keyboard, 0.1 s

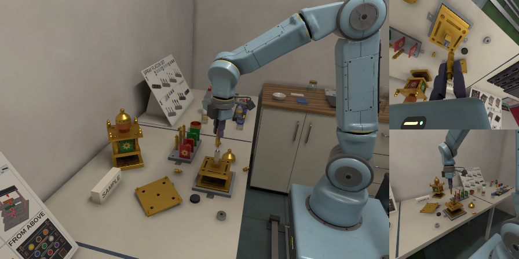R 90 378 710, -1 100 1, 49 1 -87, 12. Base. Camera 590, 2 46 89, 100 -3 0

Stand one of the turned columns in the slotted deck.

> d7 f20 s8 x12
